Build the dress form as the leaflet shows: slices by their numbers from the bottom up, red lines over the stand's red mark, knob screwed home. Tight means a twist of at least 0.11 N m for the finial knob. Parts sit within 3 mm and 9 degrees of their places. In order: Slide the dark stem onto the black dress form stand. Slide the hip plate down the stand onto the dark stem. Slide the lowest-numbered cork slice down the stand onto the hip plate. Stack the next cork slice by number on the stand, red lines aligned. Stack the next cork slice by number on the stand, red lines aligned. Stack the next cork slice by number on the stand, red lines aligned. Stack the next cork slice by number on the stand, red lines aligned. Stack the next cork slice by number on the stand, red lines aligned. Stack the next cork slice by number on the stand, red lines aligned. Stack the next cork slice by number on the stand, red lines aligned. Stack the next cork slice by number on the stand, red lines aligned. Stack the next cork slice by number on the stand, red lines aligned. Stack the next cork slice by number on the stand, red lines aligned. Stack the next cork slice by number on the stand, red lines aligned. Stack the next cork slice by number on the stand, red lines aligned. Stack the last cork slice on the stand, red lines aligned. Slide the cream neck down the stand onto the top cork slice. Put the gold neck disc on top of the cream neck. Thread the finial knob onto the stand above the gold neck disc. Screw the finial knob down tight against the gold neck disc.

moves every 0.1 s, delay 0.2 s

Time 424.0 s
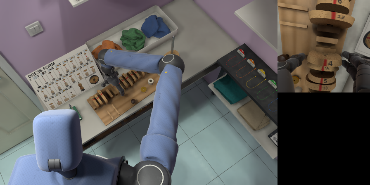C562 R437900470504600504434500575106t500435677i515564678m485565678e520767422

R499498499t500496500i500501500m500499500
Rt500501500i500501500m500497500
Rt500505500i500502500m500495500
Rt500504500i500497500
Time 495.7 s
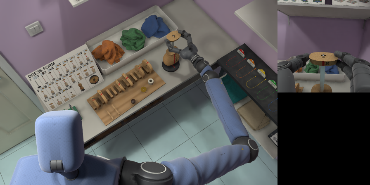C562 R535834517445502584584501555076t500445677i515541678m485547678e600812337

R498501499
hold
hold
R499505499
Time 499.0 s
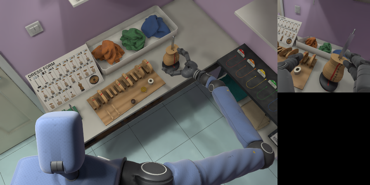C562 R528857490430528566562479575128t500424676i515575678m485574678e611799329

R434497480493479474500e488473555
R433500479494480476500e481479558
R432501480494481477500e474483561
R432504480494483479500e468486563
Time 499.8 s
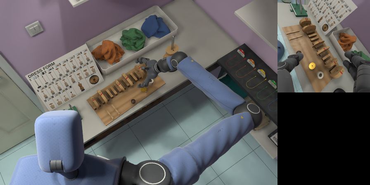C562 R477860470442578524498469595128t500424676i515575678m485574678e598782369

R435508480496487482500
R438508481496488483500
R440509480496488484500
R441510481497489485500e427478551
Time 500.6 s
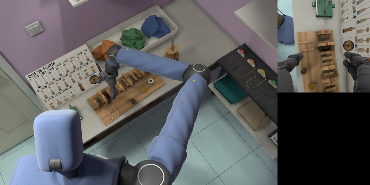C562 R427870453478598502454488588128t500424676i515575678m485574678e545770413

R456520488498494491500e431486519
R470517492499496494500e449479514
R485512496e472483508
R494506498e490491503
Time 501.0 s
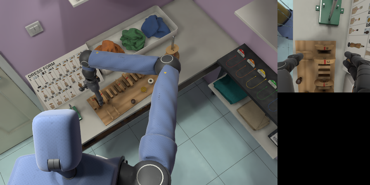C562 R406879446493600497443499582128t500424676i515575678m485574678e513767423

R499502499
hold
hold
hold
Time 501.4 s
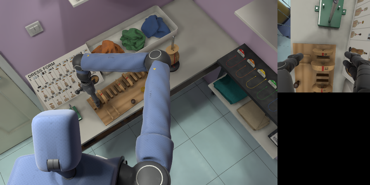C562 R402883445496600497442500581128t500424676i515575678m485574678e505762425

hold
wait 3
R499500499
hold
hold
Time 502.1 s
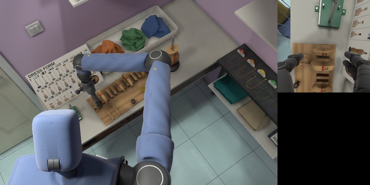C562 R403883445495600497442500581128t500424676i515575678m485574678e505762425

hold
R500508497500499500500t500506501i500494500m500494500
R501519496t500512501i500488500m500489500
R501532496t500511500i500488500m500489500
R500537498t500507500i500488500m500489500e493521496
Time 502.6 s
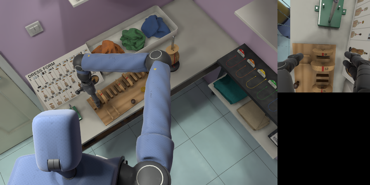C562 R403884445495600497442500581125t500425676i515574678m485573678e506763425

R499531499t500504500i500488500m500489500e494518496
R499520499t500504500i500488500m500489500e496513497
R500509499t500506500i500488500m500488500
Rt500508500i500501500m500489500
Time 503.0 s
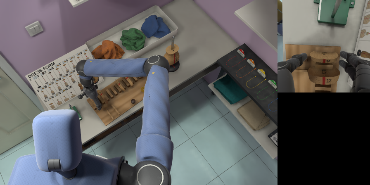C562 R403899444496600496441501581097t500437677i515556678m485557678e503772423

Rt500509500i500502500m500495500
Rt500498500i500498500m500500499
R499499499t500499500i500491500m500499500
Rt500502500i500488500m500496500
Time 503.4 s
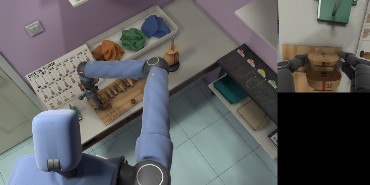C562 R403900444495600496441500581086t500444677i515556678m485549678e504773423

Ri500493500m500497500
Rt500507500i500493500m500495500
Rt500508500
Rt500507500
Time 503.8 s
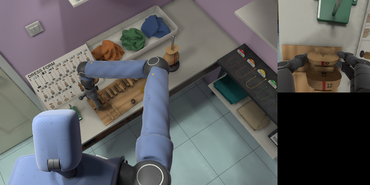C562 R403900444495600496441500581086t500441677i515551678m485547678e503773423

Ri500493499
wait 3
R499496499
R499491499
R499479499
R500467500
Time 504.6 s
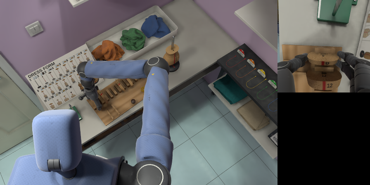C562 R403900444495600497441500581084t500442677i515551678m485546678e504772423

R503453502500501501500e515474504
R509445505501502503500e526470503
R519443510501506508500e548472497
R529446515502509511500e565476490
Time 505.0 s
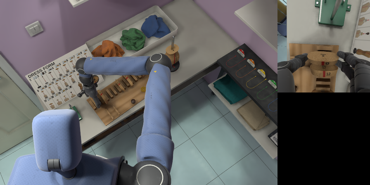C562 R404888444495600497442499581084t500442677i515551678m485546678e507766424

R537452519502511514500e575478483
R539459519502511515500e577489476
R540464521502512516500e578498469
R542468522503513516500e577504463
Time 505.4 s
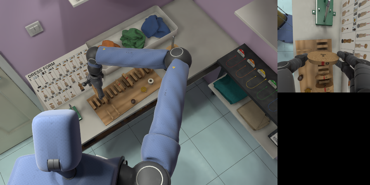C562 R414866450481598502452489587084t500442677i515551678m485546678e531754421

R545471523503513517500e574509458
R547473523503513518500e572514452
R550474524503514518500e568516448
R553473527504515519500e564517444
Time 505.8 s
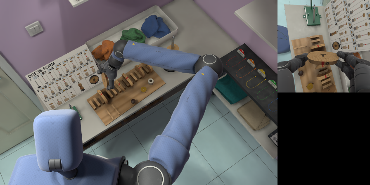C562 R434850462458590511475476594084t500442677i515551678m485546678e570755404

R555473528504515520500e560520440
R557471528505515521500e554519439
R559472528505515520500e546517442
R560474528504514518500e538514447
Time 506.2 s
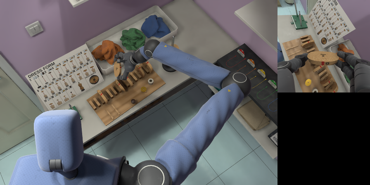C562 R452840472441577524499470595084t500442677i515551678m485546678e589759388

R560475527504513517500e530514453
R560476527504512516500e525511458
R560478527504512515500e520509464
R560479528504512516500e516511467
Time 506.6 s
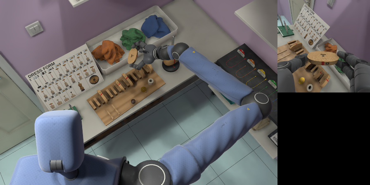C562 R476828485430560540525468591084t500442677i515551678m485546678e605764367

R560480530504513517500e512517469
R560486530504516519500e508524471
R559491531505518522500e504530473
R554502528506519523500e499538476
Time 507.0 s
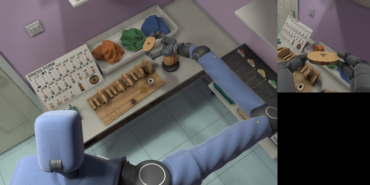C562 R501819498427542554547473584084t500442677i515551678m485546678e613768354

R549512525506519524500e493546480
R540521520506518522500
R531526515505516519500
R520524509504512514500
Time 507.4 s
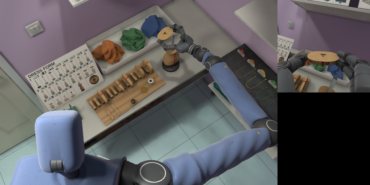C562 R524818511433517573572488569084t500442677i515551678m485546678e613781344

R509516503503508508500
R503507501
hold
hold
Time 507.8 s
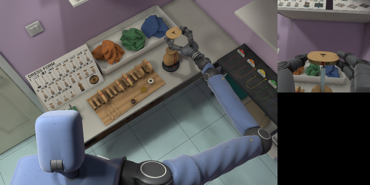C562 R535826517444501583583501556084t500442677i515551678m485546678e609795341

R498500499
hold
hold
hold
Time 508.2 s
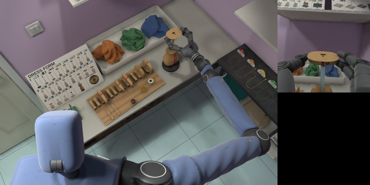C562 R535827517445500584584501555084t500442677i515551678m485546678e608796340

hold
R498498499
R498497499
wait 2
R498498499
R498499499
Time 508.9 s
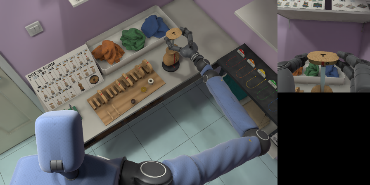C562 R535827517446500584584501554084t500442677i515551678m485546678e608796341

R499501500
R500502500
R500503500501500499500
R500504500
R499504500
